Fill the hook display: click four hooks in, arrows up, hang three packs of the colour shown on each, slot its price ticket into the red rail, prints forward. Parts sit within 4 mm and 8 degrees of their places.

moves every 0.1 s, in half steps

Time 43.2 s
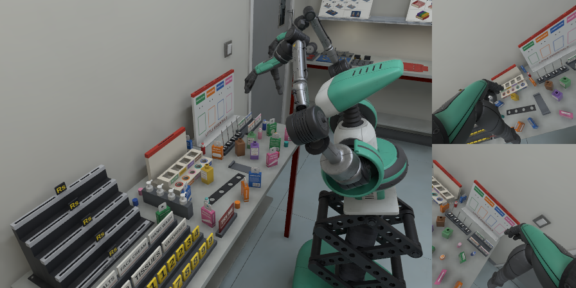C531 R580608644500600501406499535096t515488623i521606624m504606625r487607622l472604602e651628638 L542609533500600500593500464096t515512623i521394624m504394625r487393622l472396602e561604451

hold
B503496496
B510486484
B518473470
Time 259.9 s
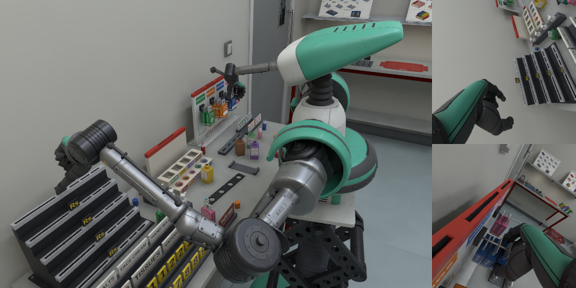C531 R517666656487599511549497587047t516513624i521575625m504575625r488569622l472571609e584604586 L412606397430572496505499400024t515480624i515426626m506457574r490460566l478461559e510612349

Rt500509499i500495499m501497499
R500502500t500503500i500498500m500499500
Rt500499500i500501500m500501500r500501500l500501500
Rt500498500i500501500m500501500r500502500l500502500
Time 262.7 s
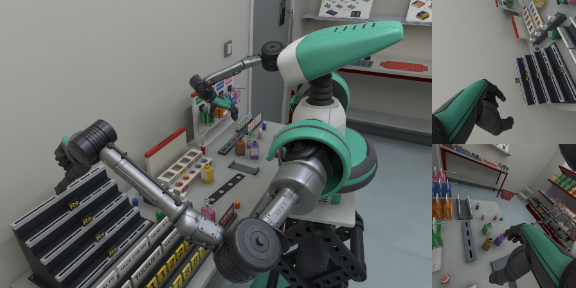C531 R501654570497598518596498527084t515497624i521596625m504596626r488597622l472597606e554589576 L412606397430572496505499400024t515480624i515426626m506457574r490460566l478461559e510611349

R473512387499532502500
R472510388500532500500
R473512389498530499500
R473512389499530502500
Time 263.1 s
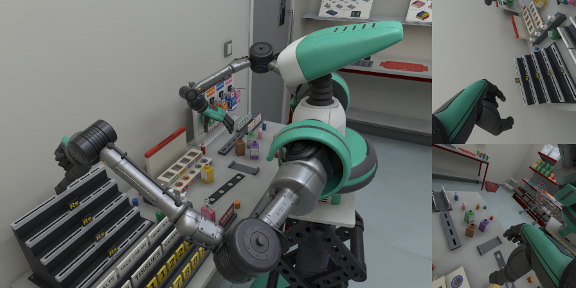C531 R496656547501598519600498505084t515497624i521596625m504596626r488597622l472597606e542589567 L412606397430572496505499400024t515480624i515426626m506457574r490460566l478461559e510612349

R472514388499530502500
R473512387500530500500e449510448
R473512387499530502500e450508444
R472512388499532502500
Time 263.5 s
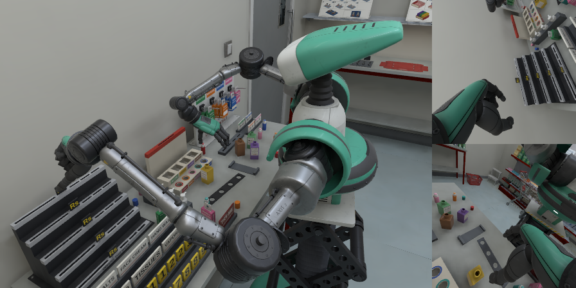C531 R491658524504598518599499484084t515497624i521596625m504596626r488597622l472597606e531591556 L412606397430572496505499400024t515480624i515426626m506457574r490460566l478461559e510612349

R472512388500532500500
R473512387500530500500
R473514387500530503500
R473512387500530503500
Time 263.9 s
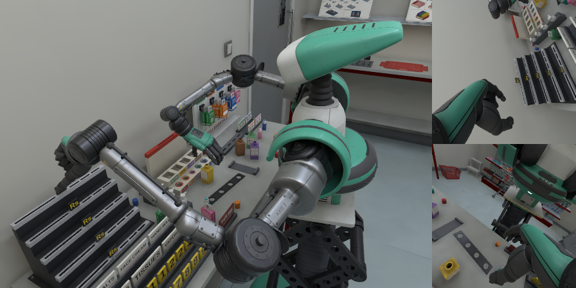C531 R486661501508598518593499464084t515497624i521596625m504596626r488597622l472597606e522595543 L412606397430572496505499400024t515480624i515426626m506457574r490460566l478461559e510612349

R472512388500532503500
R473512387499532502500
R475514391499530502500e476536436
R476520399500526500500e480556440
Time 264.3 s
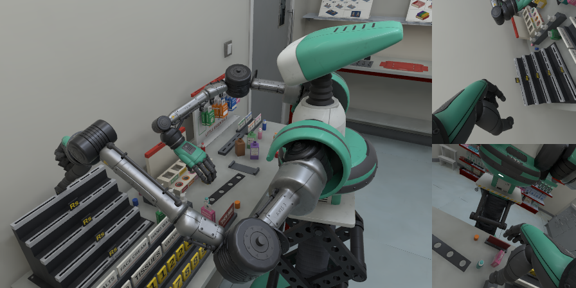C531 R481663478511598516583500445084t515497624i521596625m504596626r488597622l472597606e517600530 L412606397430572496505499400024t515480624i515426626m506457574r490460566l478461559e510612349

R483534419499522502500e487564458
R491548443499518502500e493564472
R499558472e500562490
R504560491499504502500e504560501
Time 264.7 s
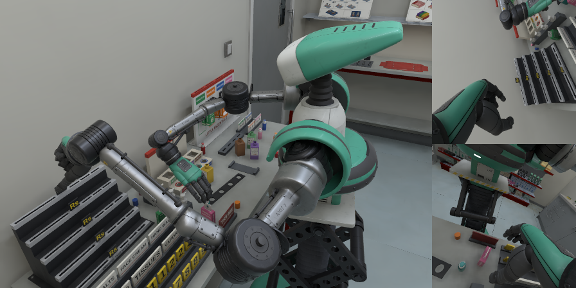C531 R479672466513598514576499435084t515497624i521596625m504596626r488597622l472597606e515613523 L412606397430572496505499400024t515480624i515426626m506457574r490460566l478461559e510612349

R506548502e505546506
R505530504500502500500e505528504
R502514501e501512498
R501504498e500504500
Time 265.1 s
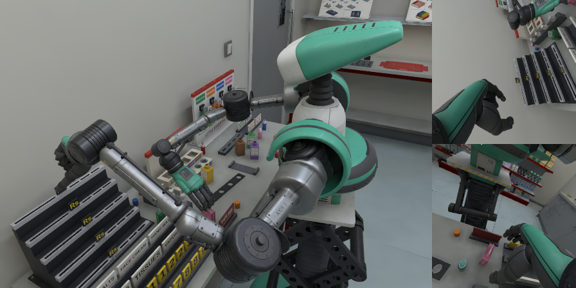C531 R479679467513598514575499434084t515497624i521596625m504596626r488597622l472597606e516620523 L412606397430572496505499400024t515480624i515426626m506457574r490460566l478461559e510611349

hold
hold
hold
hold
hold
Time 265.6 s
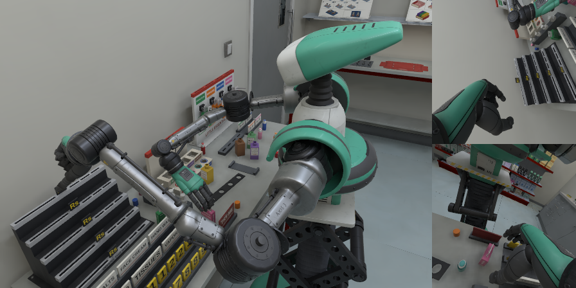C531 R479679466513598514575499434084t515497624i521596625m504596626r488597622l472597606e516620523 L412606397430572496505499400024t515480624i515426626m506457574r490460566l478461559e510612349

R511522506t500506500i500495500m500495500r500496500l500486503
R522548511t500512500i500489500m500489500r500490500l500480503e511538521
R528566516499500502500t500512500i500488500m500488500r500489500l500483502e515548529
R526568515t500512500i500488500m500488500r500489500l500494500
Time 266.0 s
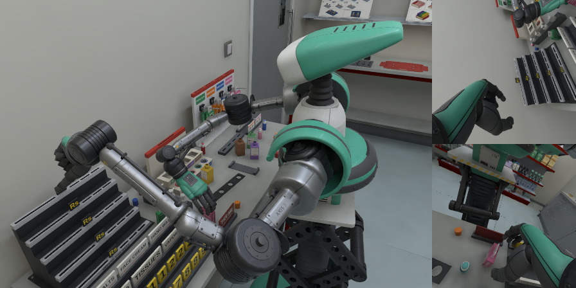C531 R483687468513598514575500434065t515507624i521586625m504586626r488588622l472579609e518626527 L412606397430572496505499400024t515480624i515426626m506457574r490460566l478461559e510612349

R519554512t500511500i500488500m500488500r500489500l500498500
R511532506t499500500i500498500m500499500l500502500
R503516502t500504500i500498500m500499500r500493499l500499500
R502512501t500509499i500497499m500499499
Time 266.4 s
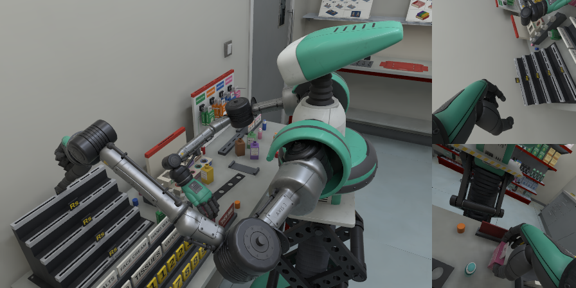C531 R485695470512598514575500434052t515513625i521579626m504580626r488578622l472578609e519629529 L412606397430572496505499400024t515480624i515426626m506457574r490460566l478461559e510612349

Rt501511499i500495499m500496499r500497500
Rt500511498i500493499m500495499r500497500l500498500
Rt500511499l500497500
Ri500493500r500498500
hold
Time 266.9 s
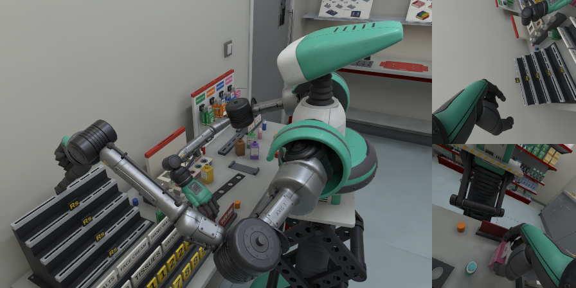C531 R485696470512598514575500434047t515516624i521578625m504578625r488573621l472574609e519630529 L412606397430572496505499400024t515480624i515426626m506457574r490460566l479461559e510612349

R500494500
R500486500
R500466500
R500444500
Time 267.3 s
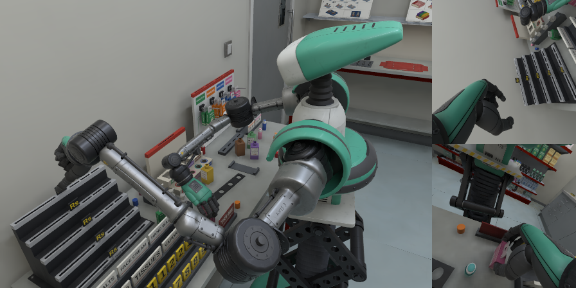C531 R485693470512598514575500434047t515516624i521578626m504578625r488572622l472574609e519628530 L412606397430572496505499400024t515480624i515426626m506457574r490460566l478461559e510612349

R500418500500498500500
R502406504
R505408519500496500500
R512424537500492500500
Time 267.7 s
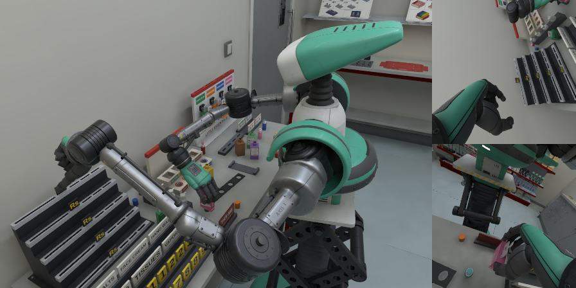C531 R486675471511598514576500435047t515516624i521578626m504578625r488572622l472574609e518620534 L412606397430572496505499400024t515480624i515426626m506457574r490460566l478461559e510612349

R520448563500484500500
R527470583501478498500
R532486597501476498500
R534494604501474498500
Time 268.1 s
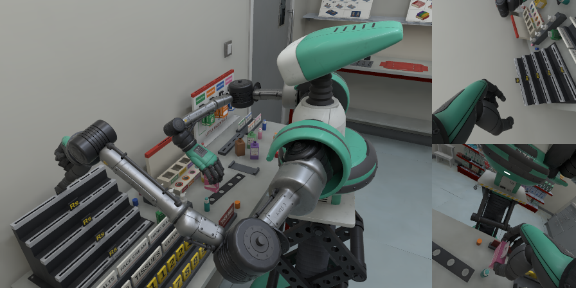C531 R490668484509598515583501444047t515516624i521578626m504578625r488572622l472574609e523616546 L412606397430572496505499400024t515480624i515426626m506457574r490460566l478461559e510612349

R536498608500472497500e539472567
R538498609500472497500e542450564
R535496609501472498500e545444559
R536496608501472498500e549450555
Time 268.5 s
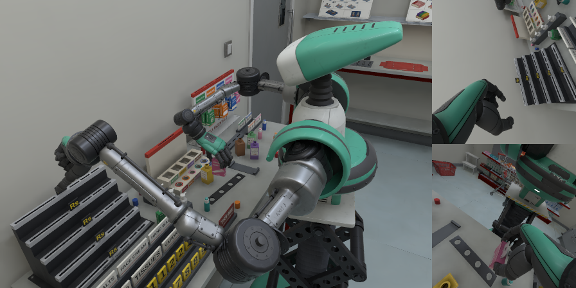C531 R497667509506598517593501464047t515516624i521578626m504578625r488572622l472574609e531608560 L412606397430572496505499400024t515480624i515426626m506457574r490460566l478461559e510612349

R536498608500472497500e551452549
R538498609498474499500e553448543
R537496611500474500500e557454541 Le500500500
R537496611500472500500e561470542
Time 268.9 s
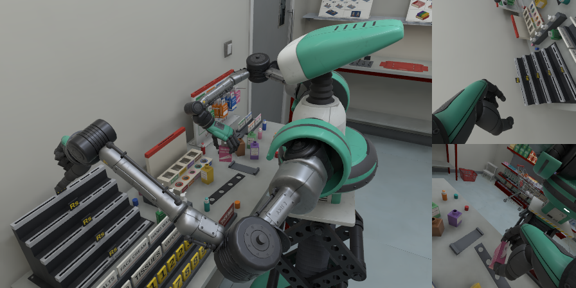C531 R504666532502598518598501483047t515516624i521578626m504578625r488572622l472574609e542598570 L412605397430571496505499400024t515480624i515426626m506457574r490460566l478461559e510611348

R536502608501472498500
R533494608501472498500
R537498611501472498500
R537498611500472500500t502511499
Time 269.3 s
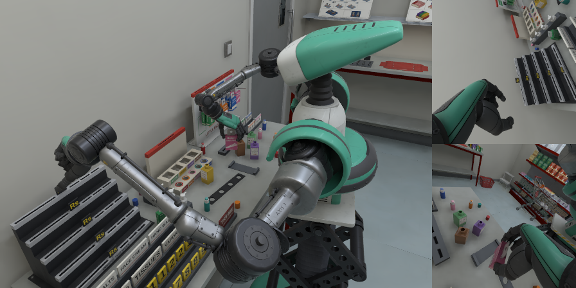C531 R511666555499598518600501503047t515516624i521578626m504578625r488572622l472574609e556597578 L412606397430572496505499400024t515480624i515426626m506457574r490460566l479461559e510612349

R538498609500472500500
R538498609501472498500
R535498609501472498500
R535498609501472498500e572506514
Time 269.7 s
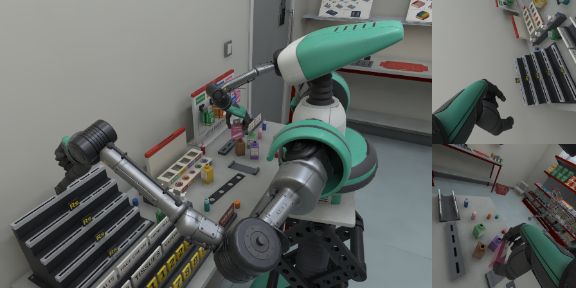C531 R518665577496598517597500523047t516516625i521578626m504578625r488572622l472574609e572599584 L412606397430572496505499400024t515480624i515426626m506457574r490460566l479461559e510612349

R535498609502472501500
R535498609502472501500
R537498611502472501500t500511499
R537498611502472501500
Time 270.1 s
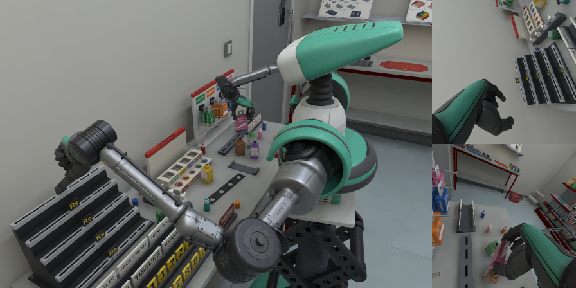C531 R525664600491598516591501542047t516516625i521578626m504578625r488572622l472574609e588602586 L412606397430572496505499400024t515480624i515426626m506457574r490460566l479461559e510612349

R537498611503472500500
R535498612503472500500
R534496611500472500500
R534496611500472500500
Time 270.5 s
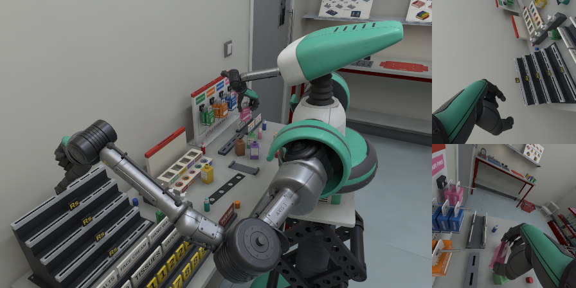C531 R532664622488598514581501559047t516516625i521578626m504578625r488572622l472574609e600607586 L412606397430572496505499400024t515480624i515426626m506457574r490460566l479461559e510612349

R535498612502472501500
R538498612504472501500
R538496612503472500500
R534496611502472501500
